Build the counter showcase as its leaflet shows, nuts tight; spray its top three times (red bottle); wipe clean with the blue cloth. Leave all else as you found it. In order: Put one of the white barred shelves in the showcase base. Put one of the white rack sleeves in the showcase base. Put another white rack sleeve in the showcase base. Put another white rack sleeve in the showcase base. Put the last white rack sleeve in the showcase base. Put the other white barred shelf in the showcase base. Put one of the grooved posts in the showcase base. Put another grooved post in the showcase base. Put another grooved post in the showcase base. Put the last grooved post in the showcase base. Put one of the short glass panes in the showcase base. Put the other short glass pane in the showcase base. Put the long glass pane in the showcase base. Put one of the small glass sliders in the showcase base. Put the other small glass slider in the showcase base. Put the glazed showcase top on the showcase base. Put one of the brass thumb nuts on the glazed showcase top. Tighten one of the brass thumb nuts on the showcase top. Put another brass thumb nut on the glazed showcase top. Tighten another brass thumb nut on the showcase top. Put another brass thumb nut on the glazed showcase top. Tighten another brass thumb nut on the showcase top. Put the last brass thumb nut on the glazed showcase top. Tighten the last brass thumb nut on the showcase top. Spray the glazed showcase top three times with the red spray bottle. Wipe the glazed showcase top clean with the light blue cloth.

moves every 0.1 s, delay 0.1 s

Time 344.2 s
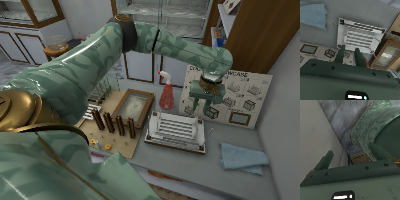C546 R537724178501600500410501543110e518605149 L550607340500600500403500526030e479535347

B500527558
B500525554
B500520543
B500513527
hold
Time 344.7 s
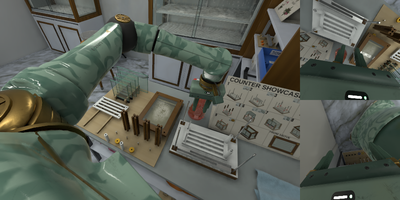C546 R538723177501600500410501543110e519605147 L550607340501600500403501526030e482535346

hold
hold
hold
hold
L485502497500508500500
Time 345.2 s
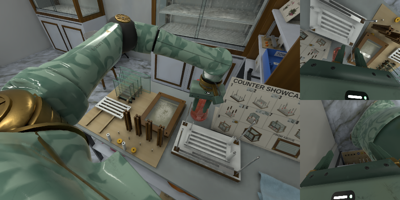C546 R537723177501600500410501543110e519605149 L550607340501600500403500526030e480535347

L471505493500516500500
L459507491500522500500
L451509491499527500500
L448510490499528501500
L448510489500528501500
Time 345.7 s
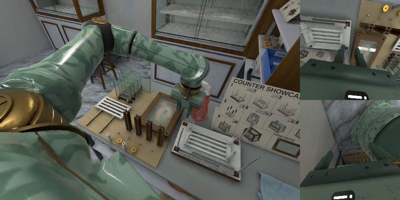C546 R537723177501600500410501543110e519605149 L530611337501600500420501560030e463538350

L449509489500529501500
L448509489499529501500
L447510489499528501500
L448511489499528501500
L450514489500528501500
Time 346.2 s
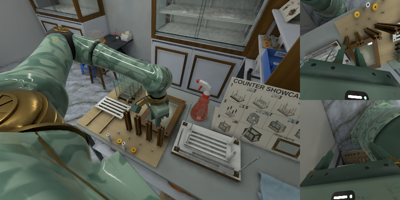C546 R537723177501600500410501543110e519605149 L502616331501600500462500593030e436543348

L451519490500527501500
L454526491500525501500
L458531491499523500500
L461532492499521500500
L464532493500519501500
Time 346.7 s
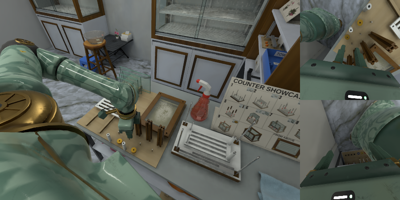C546 R537723177501600500410501543110e519605149 L477630327501600499510501600030e412546337

L478528496501512500500
L492522498500505500500
L498512500
L500504500
hold
